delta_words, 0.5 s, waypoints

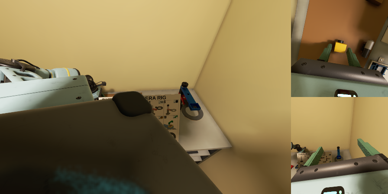R 297 29 33, -2 7 100, 98 -20 3, 110. L -325 553 540, 31 95 5, 18 0 -98, 48. Base. Head 57 43. Camera 1400, 0 69 73, 100 0 0

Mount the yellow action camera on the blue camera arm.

R right 0 L left 4 down 11 near 2 tipaway 6 tipright 35 E499500
